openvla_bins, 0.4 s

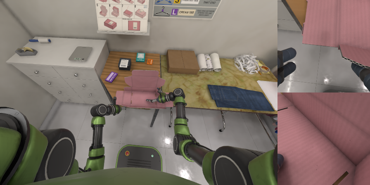R 120 17 914, -59 -23 77, 62 -74 26, 120, tips 0 -69 146, 12 68 147, -12 68 147. L -167 116 832, -3 1 100, 100 8 2, 81, tips 0 50 145, 12 -48 147, -12 -48 147. Base. Camera 1543, 0 -55 -84

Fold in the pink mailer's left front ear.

128 128 128 128 128 128 247 128 128 128 128 128 128 128 128 128 163 93 132 93 135 121 161 128 128 128 128 128 128 128 128 128 128 128 128
